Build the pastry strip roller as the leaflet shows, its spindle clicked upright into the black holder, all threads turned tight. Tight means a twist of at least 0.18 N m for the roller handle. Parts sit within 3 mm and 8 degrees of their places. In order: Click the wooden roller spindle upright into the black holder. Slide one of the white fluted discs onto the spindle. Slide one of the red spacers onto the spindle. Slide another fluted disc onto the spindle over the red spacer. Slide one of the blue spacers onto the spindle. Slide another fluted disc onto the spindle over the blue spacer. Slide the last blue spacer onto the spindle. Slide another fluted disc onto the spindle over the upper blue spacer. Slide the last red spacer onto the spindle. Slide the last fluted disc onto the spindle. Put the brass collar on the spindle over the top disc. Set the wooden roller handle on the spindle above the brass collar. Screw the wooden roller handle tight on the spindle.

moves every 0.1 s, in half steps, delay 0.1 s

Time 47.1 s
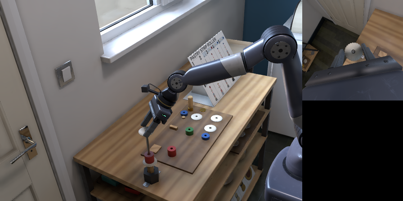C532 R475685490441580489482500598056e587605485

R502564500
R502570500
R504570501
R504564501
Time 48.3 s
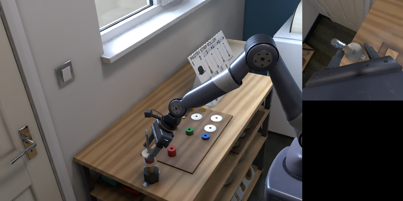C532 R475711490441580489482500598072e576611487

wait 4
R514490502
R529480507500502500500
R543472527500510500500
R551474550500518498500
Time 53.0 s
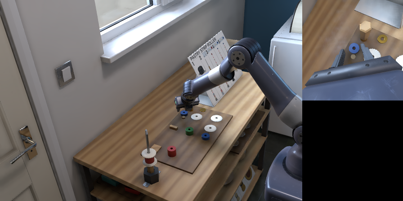C532 R519735599488581557598500520052e573629525

R501532513
R501522504
R502508500
hold
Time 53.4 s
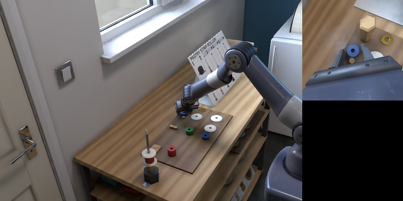C532 R519742601488581558598500520052e571634528

hold
R502498500500500500460
R502498499500500500460
R500498498500500500460
R500498498500500500460
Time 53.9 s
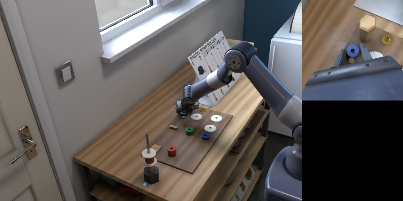C532 R519742601488581558598500520042e571634528

R502500500500500500490
R502498500500500500490
R502498500500500500490
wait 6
R501482496
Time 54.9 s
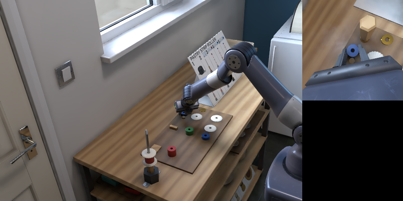C532 R519742601488581558598500520036e571634528

R500462492500498500500
R492440475500492500500
R483426454500486500500
R474422433500478500500
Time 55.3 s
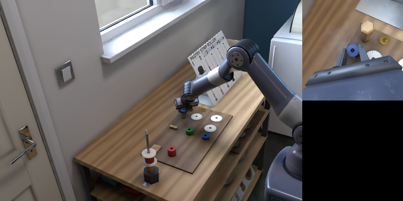C532 R518735599487581557597500523036e573629525

R469432420500472500500
R464438413500470500500
R465442411500470500500
R465446411500470500500
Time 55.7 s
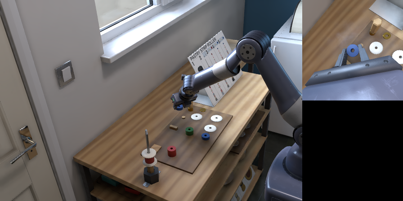C532 R512721584478581555592500538036e579617513

R463448408498468500500
R462448406498468500500
R462448406500468500500
R464448406500468500500
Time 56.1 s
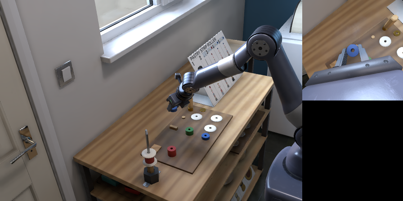C532 R503708562465581547579499561036e584610502

R463450408498468501500
R463450408498468500500
R465450409500470500500
R464448406500468500500
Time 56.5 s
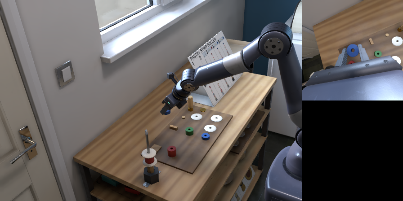C532 R495697541454581537562499578036e589605493

R464450406500468500500
R464452406498470500500
R464452404498470501500
R463454404500470502500
